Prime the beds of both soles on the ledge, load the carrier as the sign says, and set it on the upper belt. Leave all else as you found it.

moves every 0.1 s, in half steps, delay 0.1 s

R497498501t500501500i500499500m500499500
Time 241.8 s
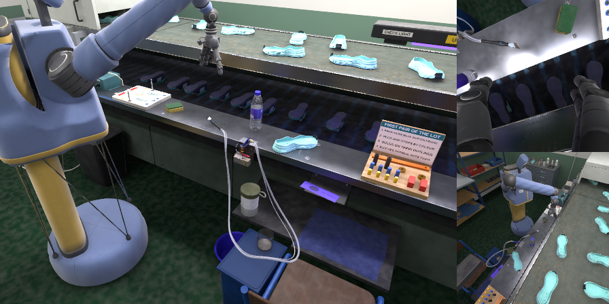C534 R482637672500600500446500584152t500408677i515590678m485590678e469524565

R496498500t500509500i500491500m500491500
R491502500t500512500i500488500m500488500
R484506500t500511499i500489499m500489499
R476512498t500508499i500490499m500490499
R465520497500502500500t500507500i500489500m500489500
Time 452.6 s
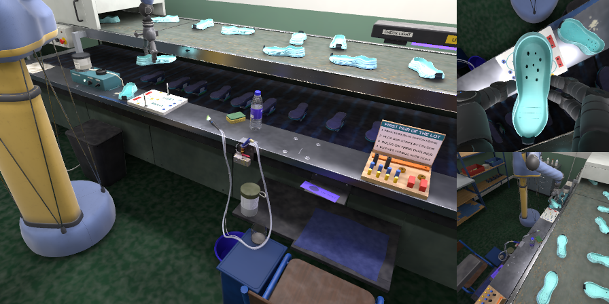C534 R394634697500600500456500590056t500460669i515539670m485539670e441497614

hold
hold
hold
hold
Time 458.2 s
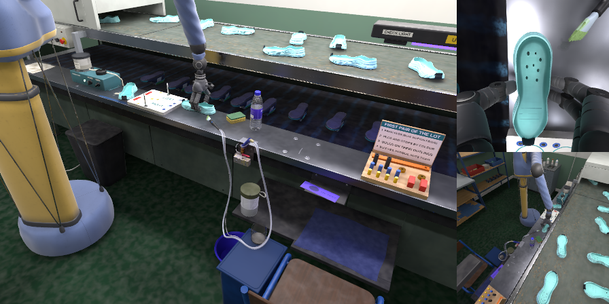C534 R466697669500600500448500415055t500461668i515538669m485538670e441512625

Rt500501500i500499500m500499500
Rt500499502i500501502m500501502
Rt500499503i500502504m500502504
Rt500498506i500502506m500502506
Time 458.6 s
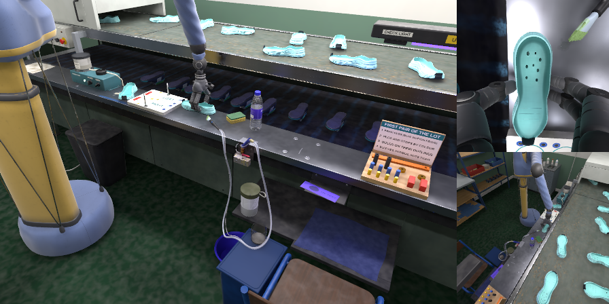C534 R466697669500600500448500415057t500459668i515539669m485539670e441512625

Rt500496507i500504507m500502505
Rt500491506i500508505m500510505
Rt500491503i500508503m500511504
Rt500485501i500505501m500506502
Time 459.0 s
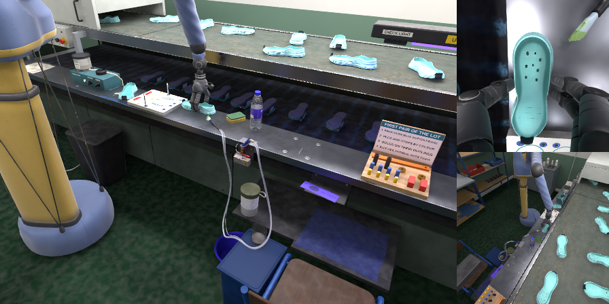C534 R466697669500600500448500415069t500453676i515545677m485544677e441512625

Rt500498500i500503501m500502500
R498494499t500502499i500501500
R496488498i500501500m500500499
R496480498
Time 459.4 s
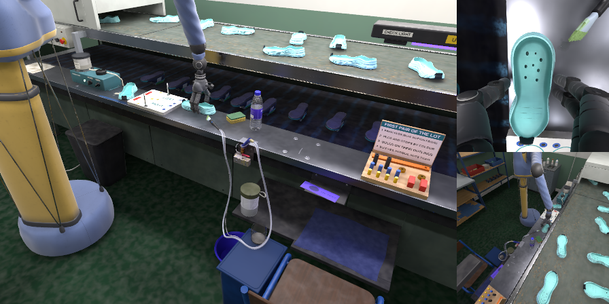C534 R466697669500600500448500415082t500446677i515550678m485551679e441512625

R498470499
R498466499
R496472498
R498482499
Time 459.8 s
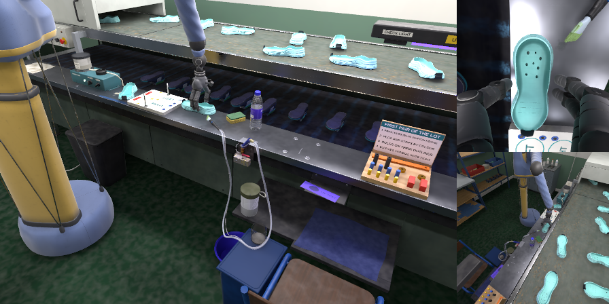C534 R466692669500600500448500415080t500448676i515550678m485551678e441508624

R498490499
hold
hold
R499496497t500501500i500499500m500499500
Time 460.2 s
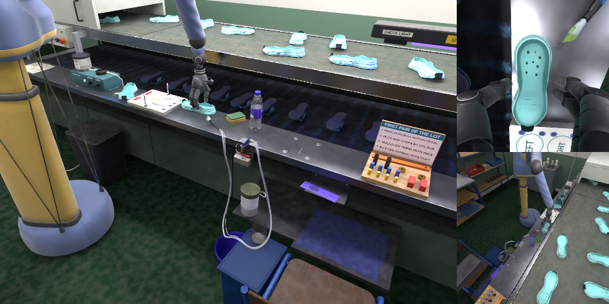C534 R465690669500600500448500415080t500448676i515550678m485551678e440506623

R502490492500502500500t500509493i500491491m500491492
R504486484500504500500t500512488i500488488m500488488
R513488464500512500500t500512486i500487484m500487484
R523492442500520500500t500512488i500488489m500488489
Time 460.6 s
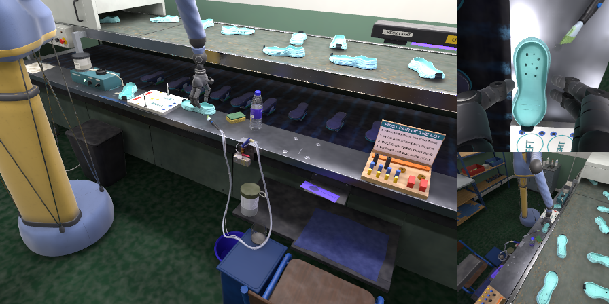C534 R466689668500600500447500415062t500456670i515541671m485542671e440505623

R533492418500528500500t500508493i500489494m500489494
R541490404500532500500i500497498m500497498
R546490395500536500500t500502499i500496499m500496499
R546490395500536500500t500503500i500498500
